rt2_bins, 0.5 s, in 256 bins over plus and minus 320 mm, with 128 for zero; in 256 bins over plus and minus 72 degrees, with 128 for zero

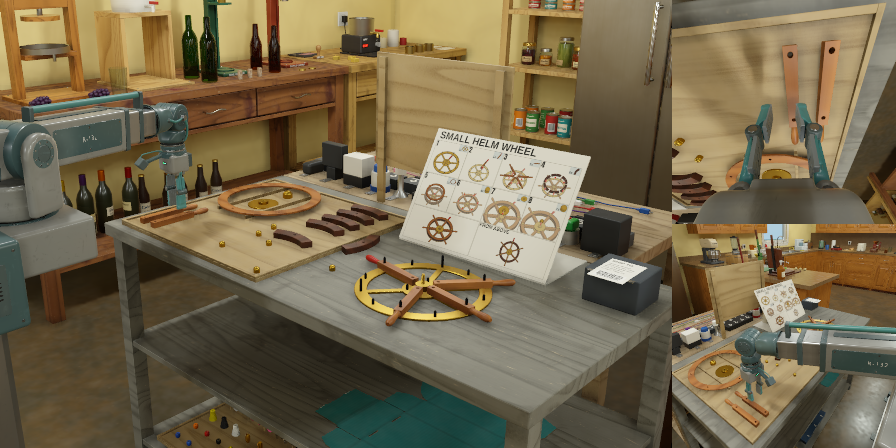R 557 196 68, 0 0 -100, 6 100 0, 30. Camera -558 -1486 703, 67 66 -33, 70 -72 0

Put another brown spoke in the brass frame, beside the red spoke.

0 128 131 123 127 128 131 175
